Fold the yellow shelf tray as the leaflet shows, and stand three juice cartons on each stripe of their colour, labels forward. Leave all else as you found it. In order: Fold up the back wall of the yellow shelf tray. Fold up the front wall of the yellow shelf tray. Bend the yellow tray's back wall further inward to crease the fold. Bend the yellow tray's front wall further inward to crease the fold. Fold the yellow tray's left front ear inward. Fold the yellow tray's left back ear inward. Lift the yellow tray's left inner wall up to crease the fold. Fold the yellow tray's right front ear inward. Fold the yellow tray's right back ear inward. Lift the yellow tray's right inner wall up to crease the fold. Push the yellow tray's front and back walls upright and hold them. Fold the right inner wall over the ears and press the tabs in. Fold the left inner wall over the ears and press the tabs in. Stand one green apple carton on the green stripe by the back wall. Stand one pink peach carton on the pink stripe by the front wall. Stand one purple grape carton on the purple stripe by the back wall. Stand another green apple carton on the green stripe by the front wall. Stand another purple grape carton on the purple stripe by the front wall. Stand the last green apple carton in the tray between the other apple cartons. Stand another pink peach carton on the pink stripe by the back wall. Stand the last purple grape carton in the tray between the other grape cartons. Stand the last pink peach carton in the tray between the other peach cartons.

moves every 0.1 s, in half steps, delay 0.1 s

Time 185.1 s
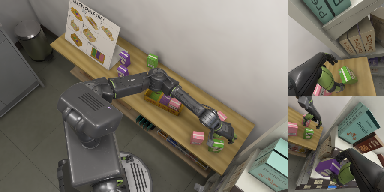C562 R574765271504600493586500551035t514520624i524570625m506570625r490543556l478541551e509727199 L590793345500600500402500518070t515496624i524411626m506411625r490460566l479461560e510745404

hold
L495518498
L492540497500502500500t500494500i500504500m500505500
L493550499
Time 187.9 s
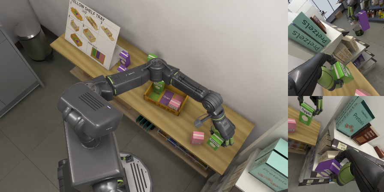C562 R567767262502600494590500543035t514520624i524570625m506570625r490543556l478541551e497725194 L579766339500600500434500575051t515486624i524420625m507421625r490459557l478459552e510733410

hold
hold
hold
B498505505
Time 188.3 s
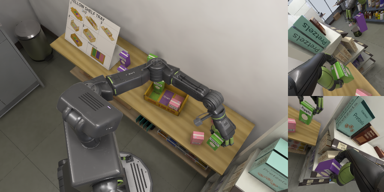C562 R567767262502600494590500543035t514520624i524570625m506570625r490543556l478541551e497725194 L579765338500600500435500576051t515486624i524420625m507421625r490458556l478458551e511733410

B495514515
B492525525
R490490512 B489534535
B485542543
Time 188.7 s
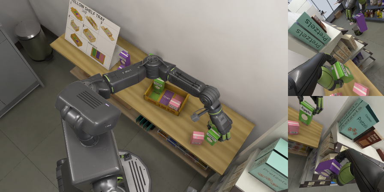C562 R566768271502600495588500547035t514520624i524570625m506570625r490543556l478541551e499725201 L575766348500600501432499574051t515486624i524420625m507421625r490458556l478458551e503733418

L494496505 B482549550
B480555556
B478558560
B477561563
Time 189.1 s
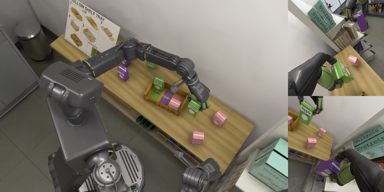C562 R558767309503600495580500560035t514520624i524570625m506570625r490543556l478541551e503725228 L555766386500600500422500562051t515486624i524420625m507421625r490458556l478458551e474733443

B476562565
B477561564
B478558560
B479556557
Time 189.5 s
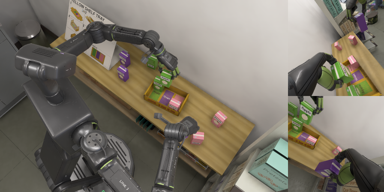C562 R539767354504600496567500574035t514520624i524570625m506570625r490543556l478541551e501725263 L522766429500600500411500546051t515486624i524420625m507421625r490458556l478458551e432733469

B482549551
B485542544
B488535536
B491526527
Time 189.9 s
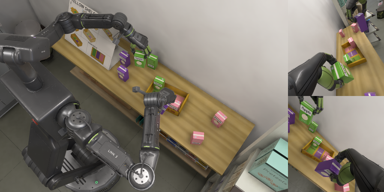C562 R518767387505600496554500584035t514520624i524570625m506570625r490543556l478541551e494725292 L488765459501600500405501531051t515486624i524420625m507421625r490458556l478458551e394733484

B495516516
B498506507
hold
hold
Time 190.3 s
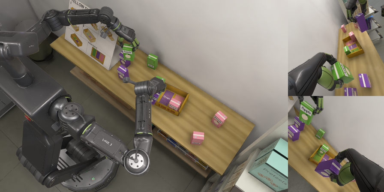C562 R509767398506600496549500587035t514520624i524570625m506570625r490543556l478541551e491725302 L475765468501600500403501526051t515486624i524420625m507421625r490458556l478458551e380733487

hold
hold
hold
Lt500488499m499507498r500499499
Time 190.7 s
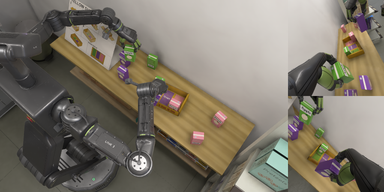C562 R511767397505600497550500587035t514520624i524570625m506570625r490543556l478541551e492725302 L477766467500600500403500526051t515486624i524420625m507421625r490458556l478458551e380733487

hold
hold
hold
R503500512499500498500 L494506496500506500500
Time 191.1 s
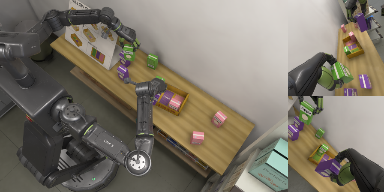C562 R510767398505600497550500587035t514520624i524570625m506570625r490543556l478541551e491725302 L476766467500600500403500526051t515487625i524421625m506421625r490457556l478458551e380733487

R513502527497500495500 L490516494500516500500
R530510548496500491500 L488532490500526500500
R544518568494502487500 L489542487500534500500
R556522582492502484500 L489538487500530500500
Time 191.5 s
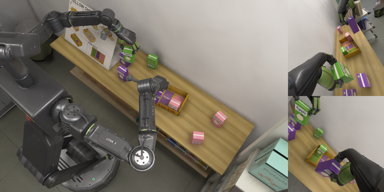C562 R514769403509600495550500587035t514520624i524570625m506570625r490543556l478541551e496727308 L475770466500600500407500537051t515487625i524421625m506421625r490457556l478458551e380736487

R558522587491502482500 L493522490499520498500
R554520583489502483500 L495508494499510498500
R547518573492500484500e518514587
R534510552497500488500e510506566
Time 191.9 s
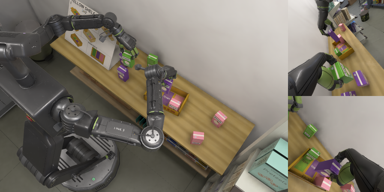C562 R528775421519597487551501586035t514520624i524570625m506570625r490543556l478541551e503732330 L475776464501600500414501551051t515487625i524421625m506421625r490457556l478458551e380740486

R522504532498500492500e505504542
R509500514
hold
hold
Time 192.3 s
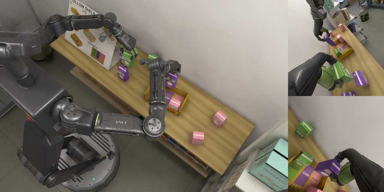C562 R534777430525596485551500586035t514520624i524570625m506570625r490543556l478541551e505733339 L474776464501600500414501551051t515487625i524421625m506421625r490457556l478458551e380740486

hold
Lt499488499
hold
hold
